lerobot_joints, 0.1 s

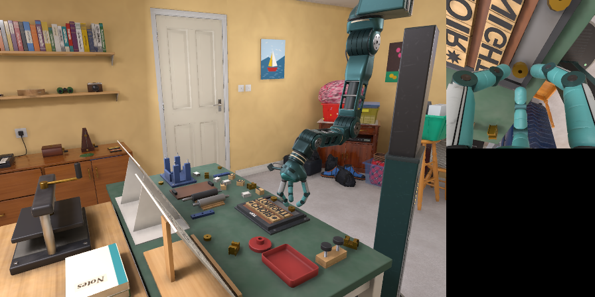R joints -79 6 89 -11 -57 -163, 177 393 60, 0 0 -100, -44 -90 0, 33, tips 0 -25 153, 21 12 153, -21 12 153. Torso joints 840. Base. Camera -231 1276 526, 62 -74 -26, -77 -64 -3
{"j1.pos": -78.7, "j2.pos": 6.4, "j3.pos": 89.3, "j4.pos": -11.1, "j5.pos": -57.1, "j6.pos": -162.8, "grip.pos": 22, "thumb_x.pos": 0.0, "thumb_y.pos": -25.0, "thumb_z.pos": 152.8, "index_x.pos": 21.3, "index_y.pos": 12.3, "index_z.pos": 152.8, "middle_x.pos": -21.4, "middle_y.pos": 12.3, "middle_z.pos": 152.7, "t1.pos": 840.5, "forward.pos": 0.0, "left.pos": 0.0, "turn_left.pos": 0.0}

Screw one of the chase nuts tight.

{"j1.pos": -78.8, "j2.pos": 6.4, "j3.pos": 88.6, "j4.pos": -11.3, "j5.pos": -56.5, "j6.pos": -162.5, "grip.pos": 23, "thumb_x.pos": 0.0, "thumb_y.pos": -25.2, "thumb_z.pos": 153.1, "index_x.pos": 21.4, "index_y.pos": 12.8, "index_z.pos": 153.0, "middle_x.pos": -21.5, "middle_y.pos": 12.8, "middle_z.pos": 152.8, "t1.pos": 840.4, "forward.pos": 0.0, "left.pos": 0.0, "turn_left.pos": 0.0}
